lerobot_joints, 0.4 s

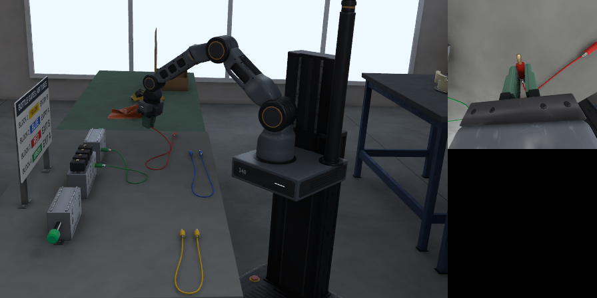R joints 73 42 82 -4 45 14, 216 -551 87, 1 -20 -98, -100 -8 0, 13. Torso joints 508. Base. Camera 1536 1131 699, -69 -65 -32, -70 72 4
{"j1.pos": 73.4, "j2.pos": 42.1, "j3.pos": 82.0, "j4.pos": -3.5, "j5.pos": 44.7, "j6.pos": 14.4, "grip.pos": 13, "t1.pos": 508.0, "forward.pos": 0.0, "left.pos": 0.0, "turn_left.pos": 0.0}

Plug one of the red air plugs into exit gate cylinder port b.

{"j1.pos": 65.5, "j2.pos": 44.9, "j3.pos": 78.3, "j4.pos": 3.8, "j5.pos": 45.8, "j6.pos": -14.4, "grip.pos": 0, "t1.pos": 507.9, "forward.pos": -0.1, "left.pos": 0.0, "turn_left.pos": 0.0}
